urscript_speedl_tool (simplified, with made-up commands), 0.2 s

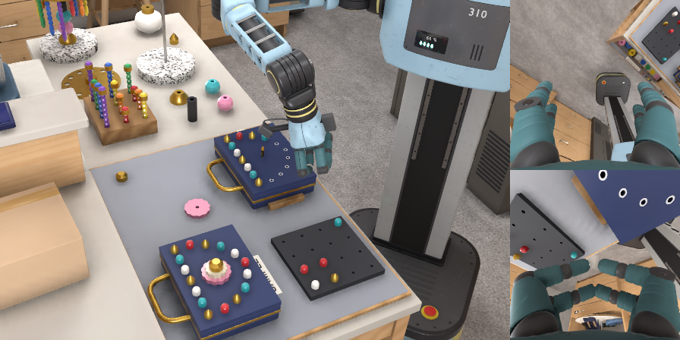R 155 813 984, 33 94 -7, 18 1 98, 8, tips 18 -13 109, 19 11 108, -19 6 108, -19 -6 107. L 492 577 800, 0 100 0, -91 0 42, 112, tips 19 66 131, 19 -66 131, -19 -66 131, -19 66 131. Base. Camera 920, 2 64 77, 100 -3 0

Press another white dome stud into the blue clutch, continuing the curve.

right: speedl(in_tool([0.110, 0.198, -0.040, -0.06, -0.01, -0.17]), a=5)
right: rq_move(255)
right: set_thumb([0.000, 0.000, 0.000])
right: set_index([0.000, 0.000, 0.000])
right: set_middle([0.000, 0.000, 0.000])
right: set_ring([0.000, 0.000, 0.000])
left: speedl(in_tool([0.000, 0.000, 0.000, 0.00, 0.00, 0.00]), a=5)
left: rq_move(0)
left: set_thumb([0.000, 0.000, 0.000])
left: set_index([0.000, 0.000, 0.000])
left: set_middle([0.000, 0.000, 0.000])
left: set_ring([0.000, 0.000, 0.000])
set_base([0.000, 0.000, 0.00])
